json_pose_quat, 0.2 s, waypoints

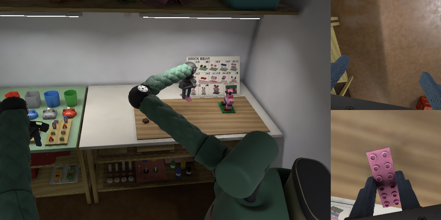R 351 -948 120, 1 0 -100, 71 71 1, 31. L 865 -52 326, 0 0 -100, 0 100 0, 110. Base. Camera 268 564 1071, 12 -81 -58, -98 -18 6
{"right": {"position": [0.351, -0.948, 0.120], "rotation": [0.003, 0.382, 0.924, 0.002], "gripper": 0.031}, "left": {"position": [0.865, -0.052, 0.326], "rotation": [0.001, 0.000, -1.000, -0.001], "gripper": 0.110}, "base": [0.000, 0.000, 0.000]}

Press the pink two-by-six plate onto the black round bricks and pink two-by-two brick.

{"right": {"position": [0.304, -0.963, 0.140], "rotation": [0.002, 0.422, 0.907, 0.002], "gripper": 0.000}, "base": [0.000, 0.000, -0.001]}
